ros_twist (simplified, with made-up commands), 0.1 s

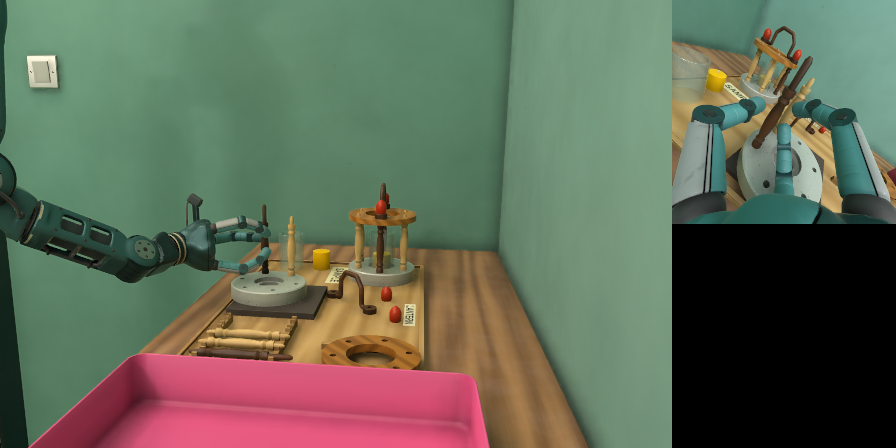R 322 342 113, 79 61 0, 61 -79 0, 32, tips 0 -33 152, 17 10 152, -17 10 152. Base. Camera 849 -670 387, -34 92 -21, 94 35 1

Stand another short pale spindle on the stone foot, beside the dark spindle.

twist: {linear: {x: 0.000, y: 0.000, z: 0.000}, angular: {x: 0.00, y: 0.00, z: 0.00}}
gripper: {position: 0.040}
thumb: {thumb_x: 0.000, thumb_y: 0.018, thumb_z: 0.010}
index: {index_x: 0.000, index_y: 0.000, index_z: 0.000}
middle: {middle_x: 0.000, middle_y: 0.000, middle_z: 0.000}
cmd_vel: {linear: {x: 0.000, y: 0.000}, angular: {z: 0.00}}
